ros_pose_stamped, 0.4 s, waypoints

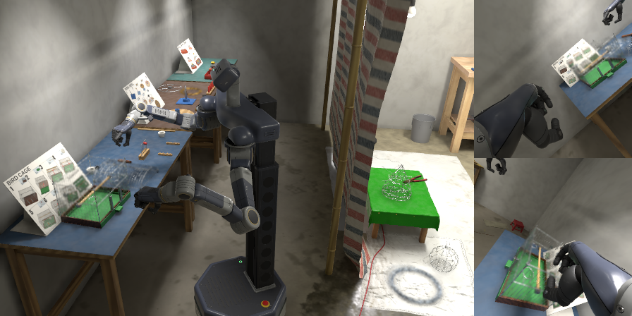R 520 -319 260, 31 29 -91, 67 62 42, 14, tips 17 27 107, 18 67 108, 6 44 74, -10 40 66, -22 39 60. L 514 321 288, 31 -28 -91, -67 61 -42, 13, tips 18 -27 107, 17 -67 108, 6 -44 75, -10 -41 66, -21 -39 59. Base. Camera 662 1685 1185, -32 -83 -46, -93 36 -1
right_pose: {position: {x: 0.5200, y: -0.3188, z: 0.2601}, orientation: {x: 0.392, y: 0.895, z: 0.197, w: 0.086}}
right_gripper: {position: 0.0138}
right_thumb: {thumb_x: 0.0169, thumb_y: 0.0268, thumb_z: 0.1066}
right_index: {index_x: 0.0177, index_y: 0.0674, index_z: 0.1079}
right_middle: {middle_x: 0.0063, middle_y: 0.0436, middle_z: 0.0741}
right_ring: {ring_x: -0.0100, ring_y: 0.0404, ring_z: 0.0661}
right_little: {little_x: -0.0216, little_y: 0.0391, little_z: 0.0600}
left_pose: {position: {x: 0.5145, y: 0.3210, z: 0.2880}, orientation: {x: -0.397, y: 0.892, z: -0.195, w: 0.088}}
left_gripper: {position: 0.0129}
left_thumb: {thumb_x: 0.0176, thumb_y: -0.0274, thumb_z: 0.1068}
left_index: {index_x: 0.0174, index_y: -0.0669, index_z: 0.1080}
left_middle: {middle_x: 0.0060, middle_y: -0.0438, middle_z: 0.0746}
left_ring: {ring_x: -0.0099, ring_y: -0.0406, ring_z: 0.0657}
left_little: {little_x: -0.0212, little_y: -0.0393, little_z: 0.0595}
base: {forward: 0.0000, left: 0.0000, turn_left: 0.000}

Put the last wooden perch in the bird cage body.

right_pose: {position: {x: 0.5199, y: -0.3174, z: 0.2606}, orientation: {x: 0.392, y: 0.894, z: 0.197, w: 0.086}}
right_gripper: {position: 0.0140}
right_thumb: {thumb_x: 0.0168, thumb_y: 0.0267, thumb_z: 0.1066}
right_index: {index_x: 0.0177, index_y: 0.0673, index_z: 0.1080}
right_middle: {middle_x: 0.0063, middle_y: 0.0437, middle_z: 0.0744}
right_ring: {ring_x: -0.0101, ring_y: 0.0405, ring_z: 0.0662}
right_little: {little_x: -0.0214, little_y: 0.0391, little_z: 0.0600}
left_pose: {position: {x: 0.5147, y: 0.3221, z: 0.2876}, orientation: {x: -0.397, y: 0.892, z: -0.196, w: 0.088}}
left_gripper: {position: 0.0126}
left_thumb: {thumb_x: 0.0177, thumb_y: -0.0276, thumb_z: 0.1068}
left_index: {index_x: 0.0172, index_y: -0.0660, index_z: 0.1080}
left_middle: {middle_x: 0.0059, middle_y: -0.0440, middle_z: 0.0748}
left_ring: {ring_x: -0.0099, ring_y: -0.0407, ring_z: 0.0656}
left_little: {little_x: -0.0207, little_y: -0.0387, little_z: 0.0596}
base: {forward: 0.0102, left: -0.0279, turn_left: -0.055}
